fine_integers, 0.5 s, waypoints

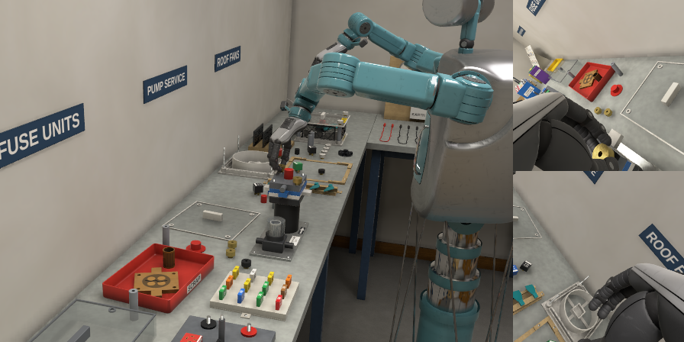R 473 -340 345, 0 0 -100, 97 26 0, 36, tips 14 21 124, 24 72 125, 6 73 125. L 519 117 179, 0 0 -100, -38 -93 0, 15, tips 17 -32 123, 24 -61 125, 6 -64 124. Base. Camera 190 1695 699, 23 -92 -32, -97 -26 4
47313,-33962,34480,19099,24887,35,3610,1447,2149,12406,2380,7246,12512,630,7272,12533,51896,11687,17889,30813,-6026,10,1534,1740,-3231,12344,2372,-6116,12477,600,-6413,12438,0,0,0

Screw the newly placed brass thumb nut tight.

47300,-33911,34501,19096,24880,19,3601,1460,2124,12408,2377,7251,12510,627,7278,12530,51595,11798,17775,22576,-21775,-83,78,1499,-4343,12035,2269,-5573,12311,591,-5925,12269,15,2,3
